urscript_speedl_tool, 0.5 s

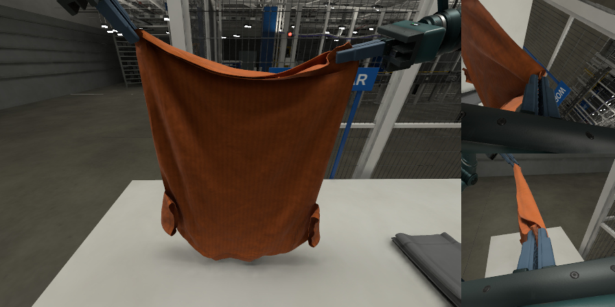R 220 -6 401, -95 22 23, 18 -23 96, 3. L -186 -43 401, 27 71 65, -7 -65 75, 3. Base. Head 0 28. Camera 1456, 0 47 88, 100 0 0

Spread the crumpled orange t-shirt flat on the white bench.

speedl(in_tool([0.066, 0.001, -0.009, 0.28, 0.07, 0.11]), a=5) # right
rq_move(253) # right
speedl(in_tool([0.019, -0.019, -0.018, 0.05, -0.04, -0.02]), a=5) # left
rq_move(254) # left
set_base([0.000, 0.000, 0.000])
set_head([0.00, 0.00])
